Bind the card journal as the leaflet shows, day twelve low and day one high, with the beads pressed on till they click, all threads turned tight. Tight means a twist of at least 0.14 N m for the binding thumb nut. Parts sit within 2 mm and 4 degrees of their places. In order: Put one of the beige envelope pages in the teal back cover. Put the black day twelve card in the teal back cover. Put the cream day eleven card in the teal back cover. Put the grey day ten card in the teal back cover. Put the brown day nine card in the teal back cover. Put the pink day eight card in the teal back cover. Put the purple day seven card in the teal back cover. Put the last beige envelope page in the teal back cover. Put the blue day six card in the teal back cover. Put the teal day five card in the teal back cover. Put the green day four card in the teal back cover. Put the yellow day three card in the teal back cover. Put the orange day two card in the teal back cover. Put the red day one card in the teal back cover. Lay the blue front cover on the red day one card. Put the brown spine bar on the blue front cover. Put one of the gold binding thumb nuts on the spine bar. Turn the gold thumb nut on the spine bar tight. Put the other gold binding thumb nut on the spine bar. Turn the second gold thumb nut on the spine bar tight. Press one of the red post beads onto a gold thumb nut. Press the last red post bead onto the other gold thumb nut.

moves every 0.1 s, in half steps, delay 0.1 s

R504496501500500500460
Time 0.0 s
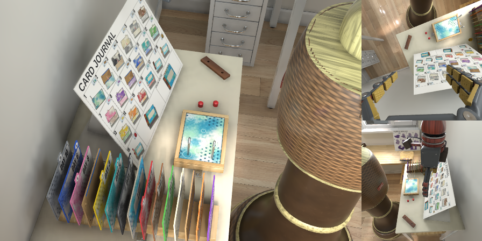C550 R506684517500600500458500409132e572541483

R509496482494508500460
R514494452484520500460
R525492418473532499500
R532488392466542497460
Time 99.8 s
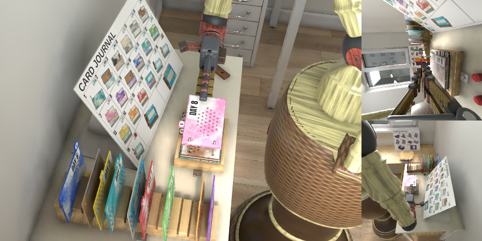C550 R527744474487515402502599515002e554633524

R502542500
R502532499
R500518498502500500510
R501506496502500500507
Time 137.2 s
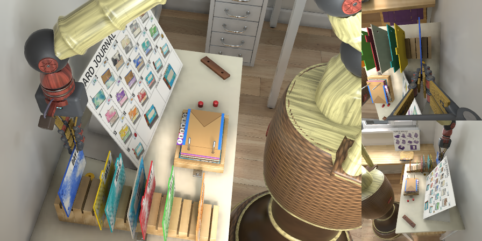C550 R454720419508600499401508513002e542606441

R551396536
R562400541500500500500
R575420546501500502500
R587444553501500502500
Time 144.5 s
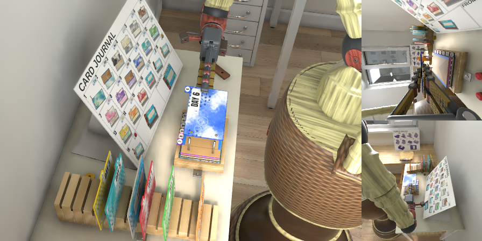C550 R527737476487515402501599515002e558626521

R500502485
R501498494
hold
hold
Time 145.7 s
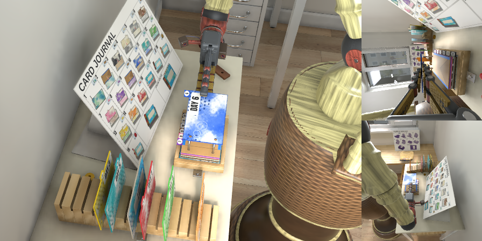C550 R527738474487515402501599515002e557627521

R502514500500502498500
R502516499
R502514499
hold
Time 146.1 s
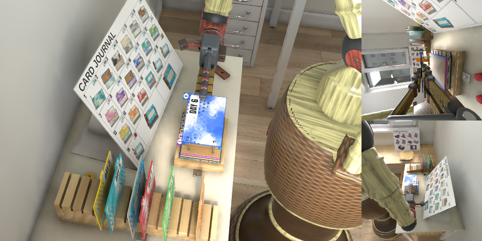C550 R527741474486515402502599515002e556630522

R500500498
hold
hold
R502520499
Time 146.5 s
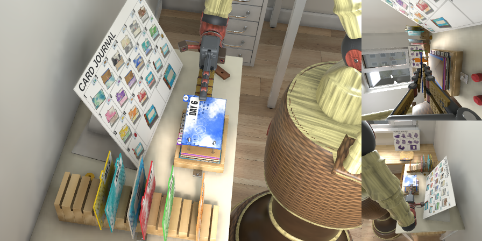C550 R527742474486515402502599515002e556631522

R502540499
R502542499
R500530498500500500510
R502514499502500500507
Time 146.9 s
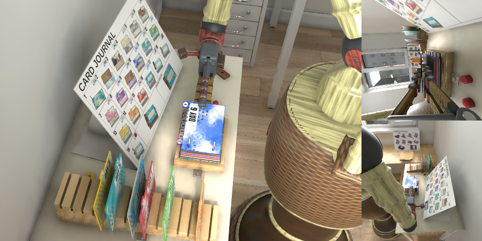C550 R527750474486515402502599515002e554638525

hold
hold
hold
hold
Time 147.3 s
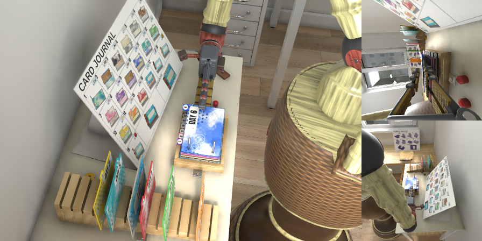C550 R527751474486515402502599515013e554638525

hold
hold
R503498513
R505498528
R506496541
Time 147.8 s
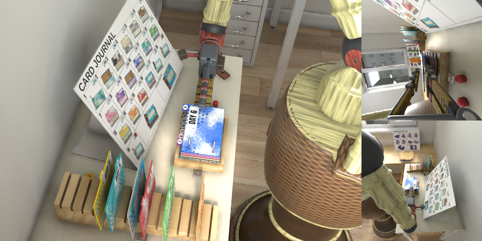C550 R527751477486516402502599515013e555639526

R504492540500500502500
R489480512502498507500
R470466474509496513500
R449452441518492525500
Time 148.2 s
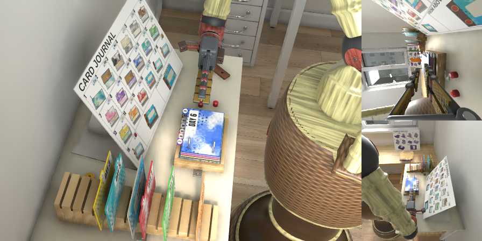C550 R525747480487517402497598518013e555635525

R437446424527488540500
R430448418534482552500
R427452415537478557500
R425456415538472559500
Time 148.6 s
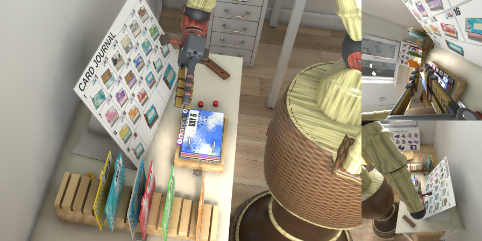C550 R510737463490535407463585536013e553617504

R425458413539468557500
R425462413537464557500
R423464412537462557500
R423466412538456555500
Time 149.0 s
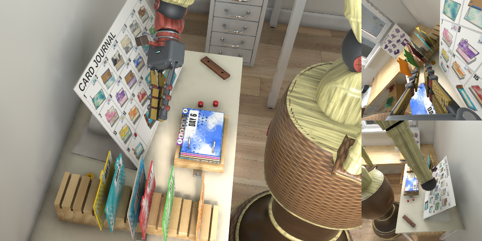C550 R494730445494556417424551540013e554604482

R425466413536454553500
R430472418534454546500
R442480427527460538500
R460492446518472525500
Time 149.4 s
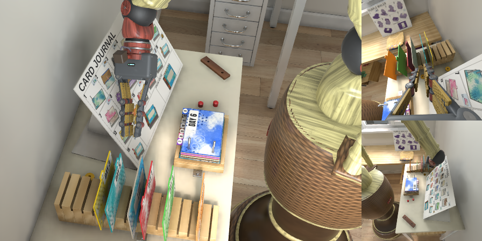C550 R480725427497573432403515520013e555600466

R479500468511484515500
R495502488
R500498498
R504496501500500502500
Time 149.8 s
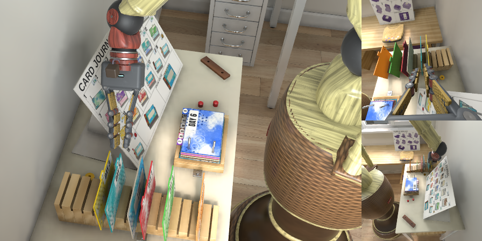C550 R477726423498576435401508513013e554600463

hold
hold
R502498500
hold
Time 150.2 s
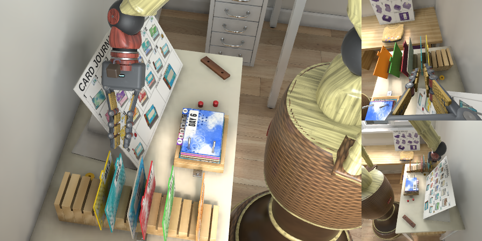C550 R477726422497576435401507513013e554600463

R503498503
R503496505
R503496503
hold
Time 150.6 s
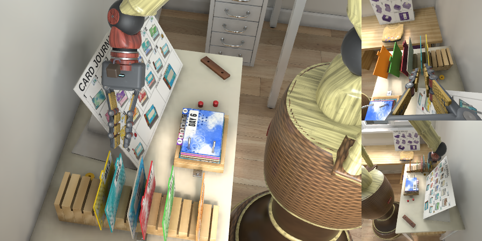C550 R477726423497576435401507513013e554600463

hold
R502508490
R504520478
R504530470
R501528471
